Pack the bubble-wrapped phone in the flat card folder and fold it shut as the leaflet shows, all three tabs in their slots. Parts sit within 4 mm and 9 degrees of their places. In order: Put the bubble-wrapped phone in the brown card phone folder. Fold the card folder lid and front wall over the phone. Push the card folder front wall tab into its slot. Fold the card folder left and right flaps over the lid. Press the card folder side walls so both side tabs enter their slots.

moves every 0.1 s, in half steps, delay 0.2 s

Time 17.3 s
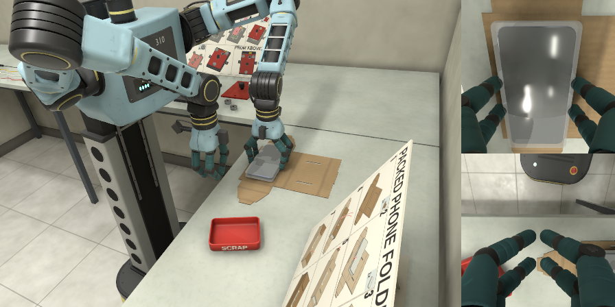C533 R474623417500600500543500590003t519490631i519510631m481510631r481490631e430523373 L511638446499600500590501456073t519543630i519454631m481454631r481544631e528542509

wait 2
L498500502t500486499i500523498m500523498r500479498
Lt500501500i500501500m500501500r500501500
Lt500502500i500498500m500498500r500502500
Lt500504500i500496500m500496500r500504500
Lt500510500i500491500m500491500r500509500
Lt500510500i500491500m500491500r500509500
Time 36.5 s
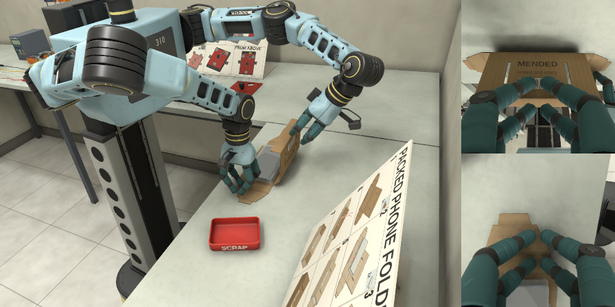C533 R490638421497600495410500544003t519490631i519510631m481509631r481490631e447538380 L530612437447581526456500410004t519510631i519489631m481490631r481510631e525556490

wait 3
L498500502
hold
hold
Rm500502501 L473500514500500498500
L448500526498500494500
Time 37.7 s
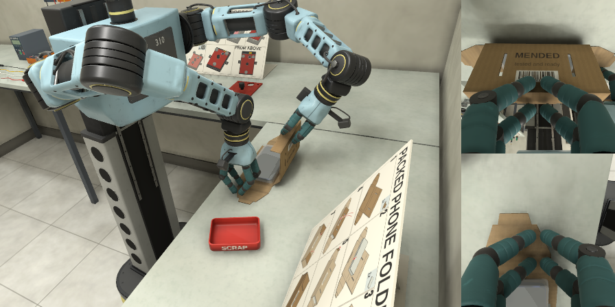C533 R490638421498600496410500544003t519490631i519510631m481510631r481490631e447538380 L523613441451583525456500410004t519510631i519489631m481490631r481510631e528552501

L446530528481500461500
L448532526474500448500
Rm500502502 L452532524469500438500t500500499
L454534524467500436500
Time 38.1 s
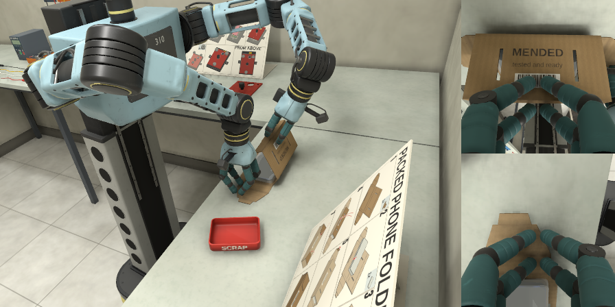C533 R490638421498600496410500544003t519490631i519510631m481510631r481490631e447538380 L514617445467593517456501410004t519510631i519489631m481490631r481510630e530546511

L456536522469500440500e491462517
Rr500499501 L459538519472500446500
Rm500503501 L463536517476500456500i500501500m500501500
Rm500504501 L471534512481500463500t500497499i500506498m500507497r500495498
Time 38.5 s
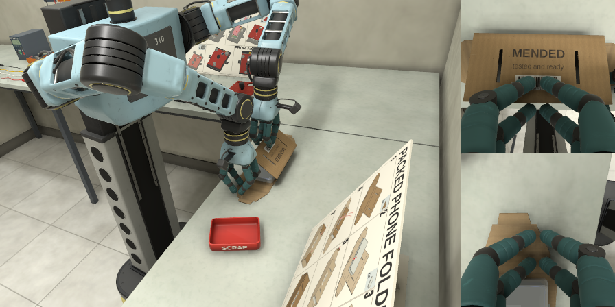C533 R490638421498600496410500544003t519490631i519510631m481509631r481490631e447538380 L507624449503600499456501410004t519510630i519490631m481490631r481510630e528540516

L477532510486500471500t500494497i500509496m500510495r500491496
L485528507488500477500t500496499i500506498m500506498r500494498
L490520505493500485500t500503502i500496502m500496502r500503502
L494510502t500503502i500496502
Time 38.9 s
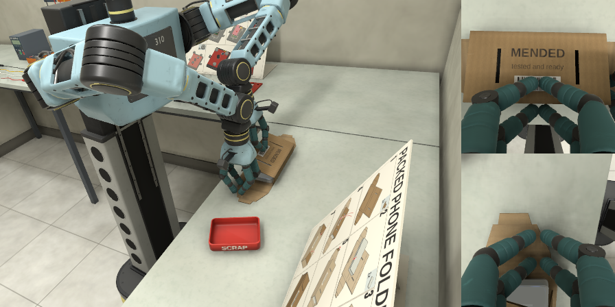C533 R490638421498600496410500544003t519490631i519510631m481510631r481491631e447538380 L503630450525596488456500410000t519507629i519494629m481494629r481507629e528540511

hold
Lt500502501
Rr500498501
Lt500502501
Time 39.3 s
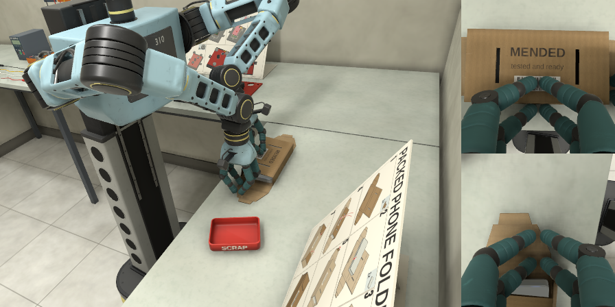C533 R490638421498600496410500544003t519490631i519510631m481510631r481491631e447538380 L502631451530594486456500410002t519509631i519491631m481491631r481510631e528540509

hold
Rm500504502r500497501
L500500498
Lt500502500
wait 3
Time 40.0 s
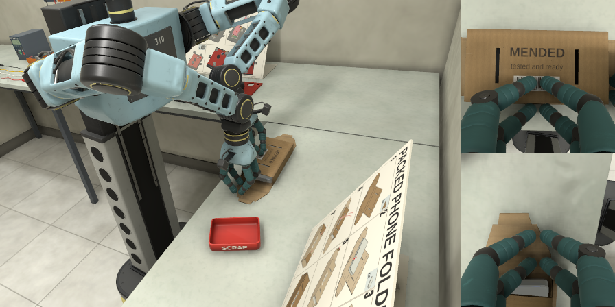C533 R490638421498600496410500544003t519490631i519510631m481509631r481490631e447538380 L502631451529595486456500410004t519510631i519490631m481491631r481510631e528540509

Rr500497502 L498504500498500496500
L498508502495500492500r500501500
L496510502495500488500
L496510502495500488500t499500500
L496510500495500488500
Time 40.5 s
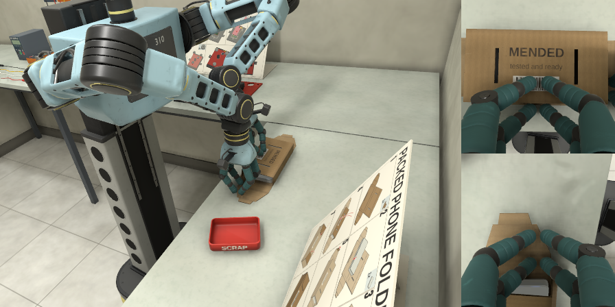C533 R490638421498600496410500544003t519490631i519510631m481510631r481490631e447538380 L502632451532594484456500410004t519511631i519490631m481491631r481510631e528541507

L498508500495500490500t500499500e497502482
Rm500505502 L498506500495500492500e497500486
hold
Rr500496501
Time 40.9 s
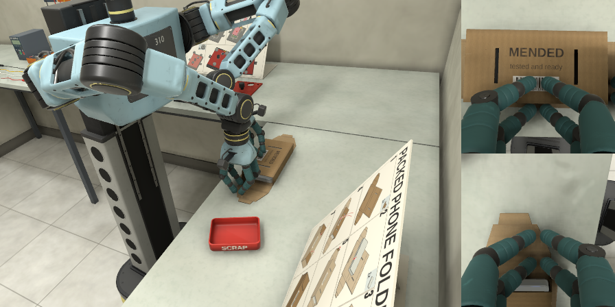C533 R490638421498600496410500544003t519490631i519510631m481510631r481491631e447538380 L502633451538591482456500410004t518511631i519490631m481490631r481510631e527541504

Lm500499500
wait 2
L500498502507500511500t500499501
L498490502512500521500r500501501
R498510502m500506502 L496476504514500531500
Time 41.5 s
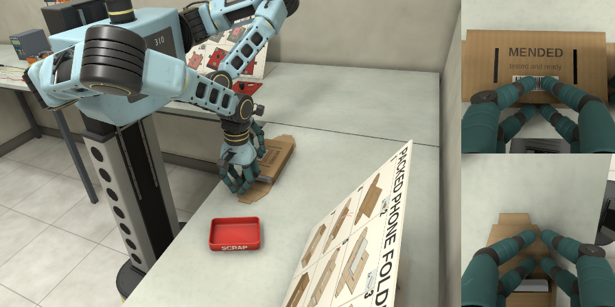C533 R490638421498600496410500544003t519490631i519510631m481509631r481490631e447539380 L502633451539590481456500410004t519510631i519490631m481490631r481510631e527541504

L500458500517500535500t499500500
R496490500 L532444479519500537500
R494468498r500496502 L565442463517496539500r500499499
R502458494500500500500 L567462481511474533500t500500499
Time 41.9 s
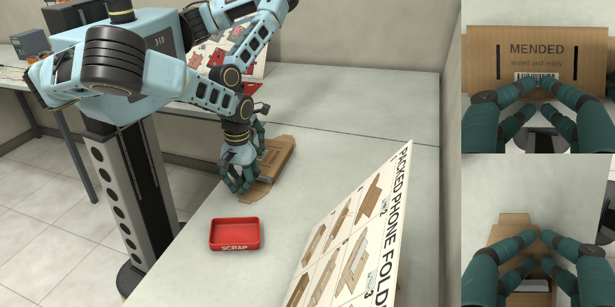C533 R490638421498600496410500544003t519490631i519510631m481510631r481490631e447539380 L501630451526596488456500410003t519509632i519490631m481490631r481511632e528539510

R513460493504500498500m500499500r500501500 L546486518502450522500e503504544
R523466490506500498500m500496499r500503499 L526504550499426510500
R527468490508500497500 L525510562498412506500
R525470488508500497500m500497499 L529510562498404506500
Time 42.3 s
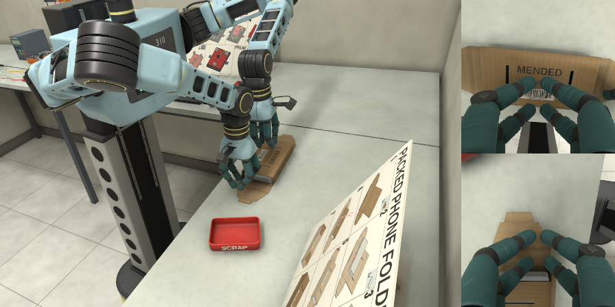C533 R491632420499600497410500544003t519490631i519510631m481514633r481487632e444536378 L511624450507600497472499404003t518510631i519490631m481490631r481510631e528539520

R521476490506500498500 L533510562498402506500
R513484493504500498500 L533508560498404506500e493524569
L531508560498404506500e492532571
L531508562498404506500e488534573
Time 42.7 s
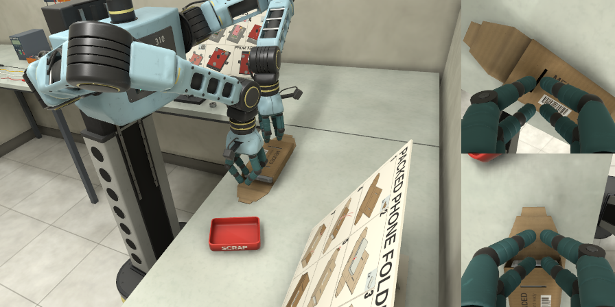C533 R496628418500600501410500544003t519490631i519510631m481511632r481490631e443536376 L516625460504600498527497404003t518510631i519490631m481490631r481510631e528541532

L531510562500406506500e486544573
L528510554500414506500
L522508544500426506500
L514504527500450502500
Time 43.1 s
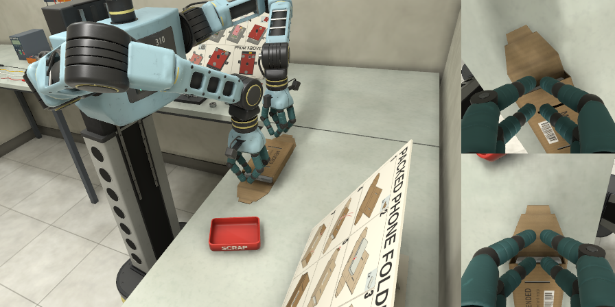C533 R496627418500600502410500544003t519490631i519510631m481510632r481490631e442536376 L522627471501600499574499433003t518510631i519490631m481490631r481510631e525548545

hold
hold
hold
hold
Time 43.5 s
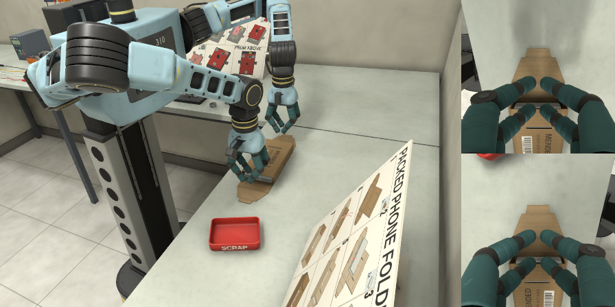C533 R496627418500600502410500544003t519490631i519510631m481510632r481490631e442536376 L525628475499600498590500456003t518510631i519490631m481490631r481510631e524550549

hold
hold
L496498500
hold
L496498500
L496498500
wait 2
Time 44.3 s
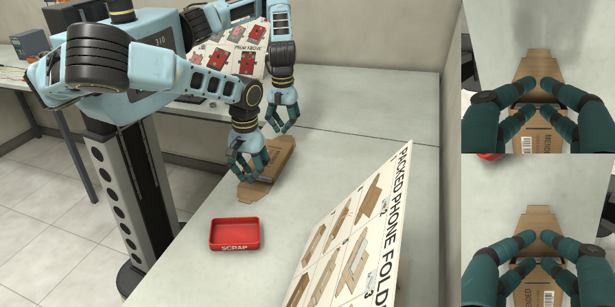C533 R496627418500600501410500544003t519490631i519510631m481510632r481490631e442536376 L524628475499600499590500456003t518510631i519490631m481490631r481510631e524550549

R489512485 L508510519
R479526468500502498500 L517524539500502500500
R474544456502502498500 L524542552498502502500e478536548
R474554456504502498500 L522552548496502502500e479538540
R482554469504500498500 L513552531
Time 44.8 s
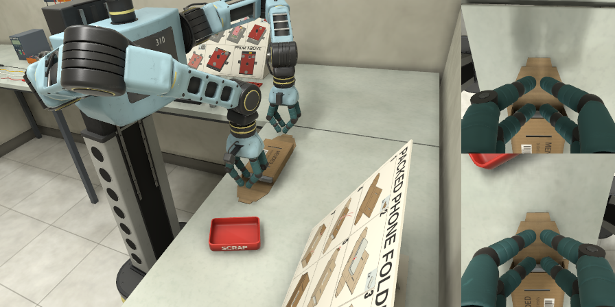C533 R494631414501600502411500545003t519490631i519510631m481510632r481490631e440537373 L527631480499600498590500455003t518510631i519490631m481490631r481510631e522553554

R491546487 L505544512
R500526502 L496526496498500498500
R503508510 L493508489
R503502512 L491500489
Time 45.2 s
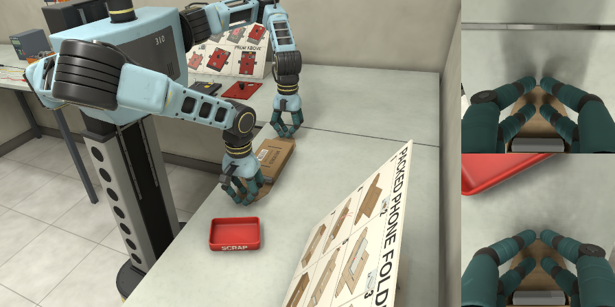C533 R492638411502600503411500545003t519490631i519510631m481510631r481490631e440541371 L529639484498600497589500455003t518510631i519490631m481490631r481509631e520557556

R505500512 L493500489r500501501
R503500508502500500500m500501500 L493500491
hold
Rt500499500r500499500 Lt500501501m500499501
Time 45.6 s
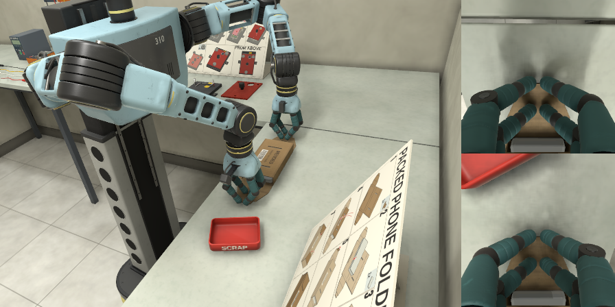C533 R493639412502600503410500545003t519490631i519510631m481509631r481491631e441541372 L528639483498600497589500455003t519509631i519490631m481491631r481509631e521556556

Lr500502501
hold
Rm500502501
R503500508498500500500r500499501 L495500492502500500500m500498501
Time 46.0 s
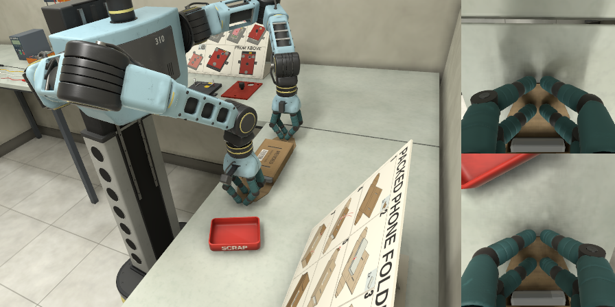C533 R493639412501600503410500544004t519490631i519510631m481509631r481490631e441541372 L528639483499600497589500455003t519510631i519490631m481491631r481509631e521556556

R503498508490500503500 L495498492510498495500
R503498508485500507500 L495498490515498493500i500499501
R503496508483502507500t499500500r500498501 L493496491517500491500
R503496510483502509500 L493496491517500491500r500503501
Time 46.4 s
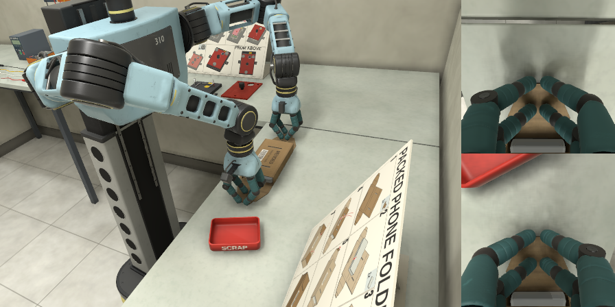C533 R493638412499600498410500544004t519490631i519510631m481510631r481491631e443540374 L528638483501600502589500455004t519510632i519490631m481491631r481509631e522556553

R503498510483502509500m500502501 L493496491519500490500
R503498510481500510500 L493496489519498490500t499501499
R503498512483500507500 L493498487517498493500i500499500m500498501
R503498512486500505500r500497501 L491498487513500493500
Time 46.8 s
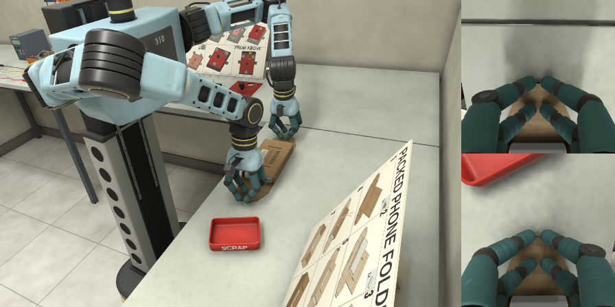C533 R493638412494599489411500545004t519490631i519510631m481510631r481491631e446540378 L528638482506599511589500455004t519510632i519490632m481490631r481510631e525555548

R505498512m500502501 L491496487m500498501r500502501
R505498514500500500500 L491496485500500500500
R507498517506500498500m500501500r500501500 L489496483494498502500t500499500r500499500
R508500521512500495500m500499499 L488500481489498507500m500501499
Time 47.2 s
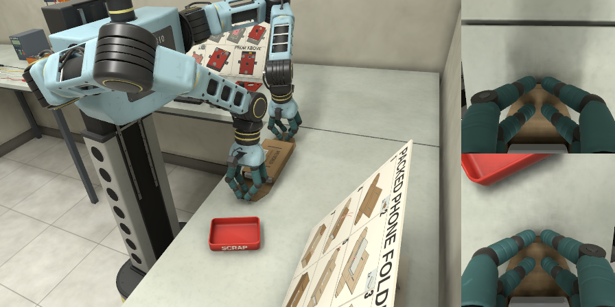C533 R494637413491598481411500545004t519490631i519510631m481511632r481489632e450539384 L527637481510598519589500455004t518511630i519490631m481489632r481511632e528553541

R510504523517500491500 L490506481483500507500
R505502514521500490500 L495500490479500510500t500499501
R498490500521500488500 L500488502477500510500
R486478477519500490500 L510478521481500510500
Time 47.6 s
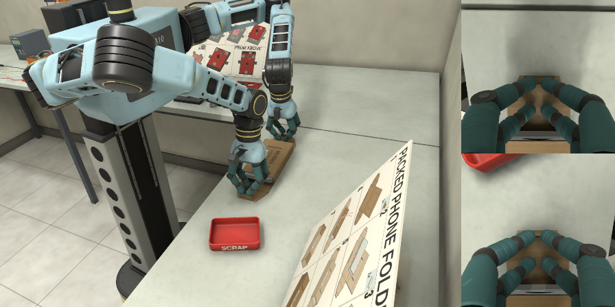C533 R495636417495599489411500545004t518490631i519510631m481510631r481490631e449540382 L525636477506599511589500455003t518510631i519490631m481490631r481511632e527554542

R476472456515500493500 L517474543487500507500
R467480440508500497500t501500500 L525478560
R463492433498500500500 L529490568502500500500i500501500
R467510442494500502500 L527510558506500498500
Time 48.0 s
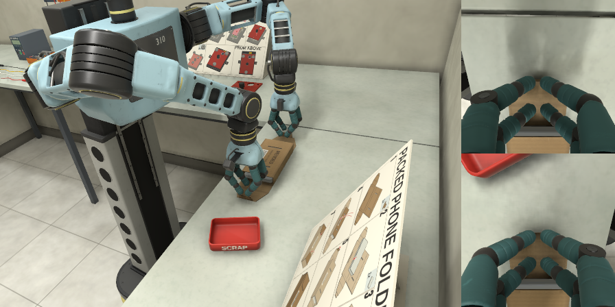C533 R493633411499600498411500545004t518490631i519510631m481510631r481490631e441538373 L528633483501600502589500455004t518510631i519489631m481490631r481511632e521555554

R479530460e486522481 L519532539
R490540481e501536488 L507540517
R500534500 L498532500
R505518512 L491518487
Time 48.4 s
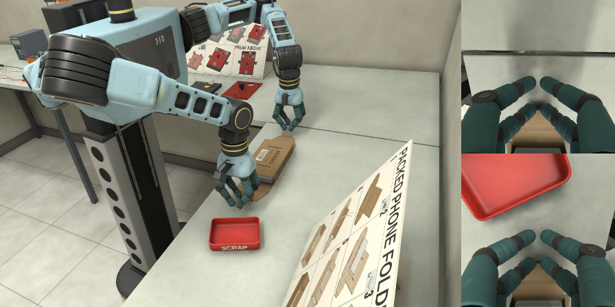C533 R489637404498600496411500545004t519490631i519510631m481510631r481490631e437540369 L532637491502600504589501455003t518510631i519490631m481490631r481511632e518557560

R508506523 L486504479
R506502524 L484500479
Rr500499500 L489500485
hold
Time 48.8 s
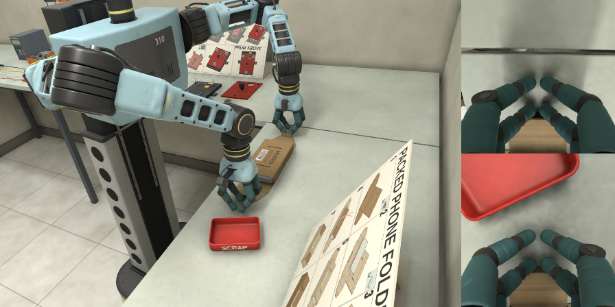C533 R490639406498600495411500545004t519490631i519510631m481510631r481491631e439542371 L531639488502600505589500455003t518510631i519490631m481490631r481509631e520557557

hold
R500492506m500500501 L495492492m500500501
R503484508 L493484493
R503476510 L493474491498500500500
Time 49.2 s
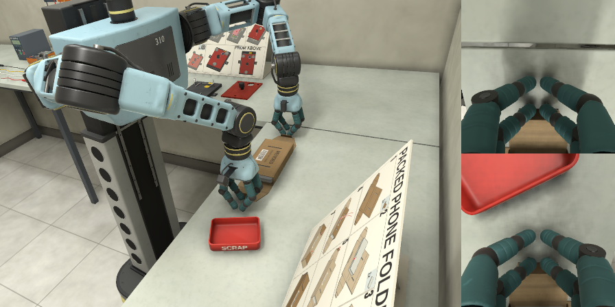C533 R490639407498600495411500545004t519490631i519510631m481510631r481490631e440542371 L531639488502600505590500455003t518510631i519490631m481490631r481509631e520557556

R503470512506500498500 L491470489494500500500r500501500
R505468518508500495500 L489468483492500503500
R510466523511500493500 L488468477488500505500m500499500
R514472531513500493500 L484470469487500507500
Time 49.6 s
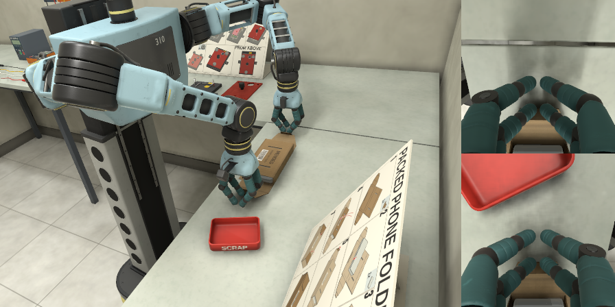C533 R491634408498600496411500545004t519490631i519510631m481509631r481490631e438540370 L530634487502600504590500455003t518510631i519490631m481491631r481510631e520557557

R517478537515500493500 L481478463487500507500m500498500
R517488541m500501500 L479486462490500505500
R517494539m500502500 L481494461494500502500
R510508525 L484508473
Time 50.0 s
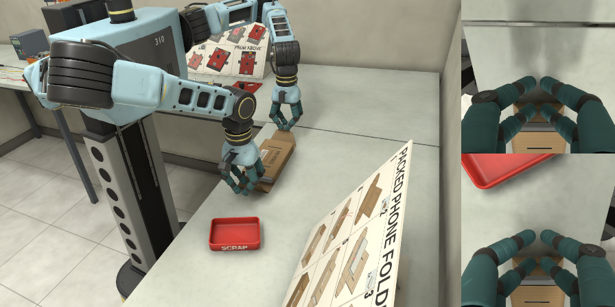C533 R493630412502600503411500545004t519490631i519510631m481509631r481490631e438540370 L528630482499600497589500455003t518510631i519490631m481490631r481510631e520556557

R503522512 L491520489m500499501
R498532500r500499501 L496532498500500500500
R496534496496500500500 L500534504504500498500
R496532494490500505500 L500532506510500495500
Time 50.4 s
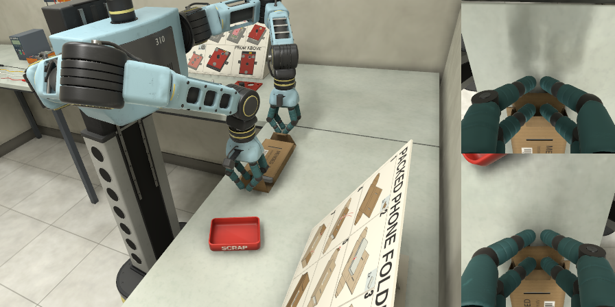C533 R495633416502600504411500545004t519490631i519510631m481511631r481490631e441542372 L526633478498600496590500455003t518510631i519490631m481489631r481510631e522556554

R496530494485500507500 L500528506513500493500
R496522496487500507500 L500522504513500493500
R496516498490500505500m500500501 L498516502510500495500
R498508502r500500499 L496508496506500496500
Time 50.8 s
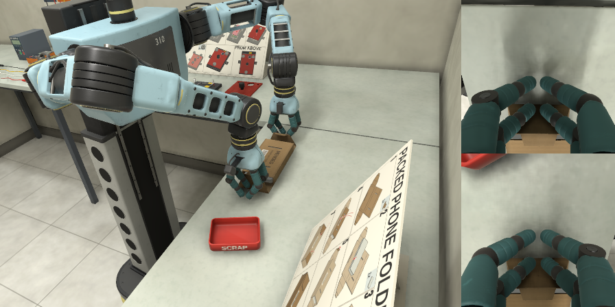C533 R495638415499600498411500545004t519490631i519510631m481511631r481489632e444543375 L526638479501600502589500455003t518510631i519490631m481489632r481510631e524557550

R501504508m500499500 L493502491m500501500
R501502510r500501500 L493500491
Rr500501500 Lm500500499
hold
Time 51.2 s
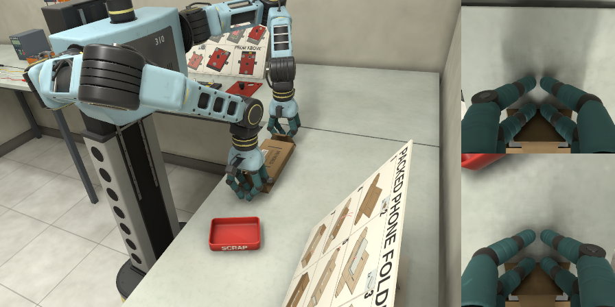C533 R495639415498600495411500545004t519490631i519510631m481510631r481489631e446544376 L526639479502600505589500455003t518510631i519490631m481490631r481510631e525557548

hold
R500494506502500498500r500501500 L496494494498500502500
R500488506504500498500r500502500 L496486494496500502500
R503482508508500495500 L493480493492500505500m500500501
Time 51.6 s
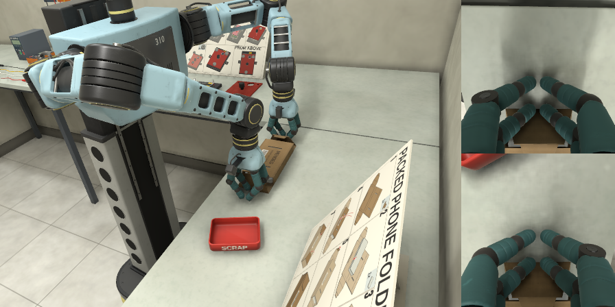C533 R495639415498600495411500545004t519490631i519510631m481510631r481489631e446544376 L526639479502600505590500455003t518510631i519490631m481490631r481510631e525557548

R503478510511500493500 L493476491488500505500r500501501
R505476516521500488500 L491476487479500510500m500501500
R505478518531500486500 L489478483469500514500
R508480519541500481500 L489480483460500521500
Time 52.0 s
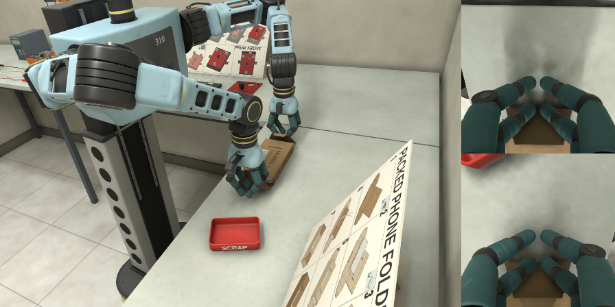C533 R495635416501600500411500545004t519490631i519510631m481510631r481490631e443543374 L526635478500600499590500455003t518510631i519490631m481490631r481510631e523557551

R505482516548500476500 L491480485452500524500
R505476516554500474500 L491476485446500526500
R505472518556500471500r500499500 L489472483444500527500
R505488518554500474500r500499500 L488488481446500526500
